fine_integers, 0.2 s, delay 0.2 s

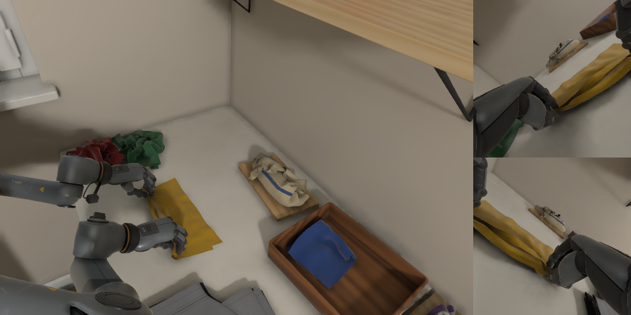R 461 -17 25, 31 4 -95, 94 12 31, 0, tips 17 42 121, 24 57 124, 6 59 124, -13 54 121. L 432 190 24, 31 4 -95, -94 -13 -31, 0, tips 17 -42 122, 24 -57 124, 6 -58 124, -13 -53 121. Camera 405 -538 740, 31 70 -64, 92 -38 3
46079,-1654,2509,19202,21887,3523,0,1712,4205,12134,2444,5738,12412,560,5908,12421,-1315,5357,12127,43185,19006,2400,-21794,19026,-3072,0,1741,-4186,12177,2444,-5743,12419,560,-5839,12436,-1310,-5301,12109

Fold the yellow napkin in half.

45030,-1818,2778,19201,21886,3522,2436,1725,2631,12373,2514,6591,12482,560,6575,12504,-1414,6549,12121,42126,18790,2730,-21795,19030,-3070,2210,1673,-2762,12377,2511,-6515,12453,560,-6523,12476,-1411,-6416,12101
